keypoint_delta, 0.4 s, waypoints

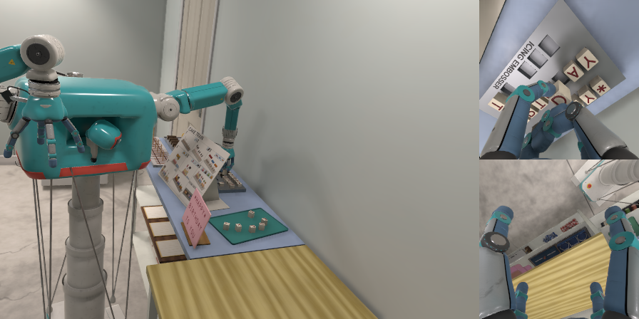R -388 317 763, 0 100 0, 81 0 58, 126, tips 0 -73 123, 72 0 123, 0 72 123, -72 0 123. L 26 693 1751, 1 100 1, -39 -1 92, 0, tips 0 -24 80, 15 0 124, 0 5 97, -16 0 124. Base. Camera 759, 5 34 94, 99 -15 0

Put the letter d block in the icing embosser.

R500500499501501500501501500 L499515501500500501500500501t500501506i487500494m500507489r515500493 B500500500
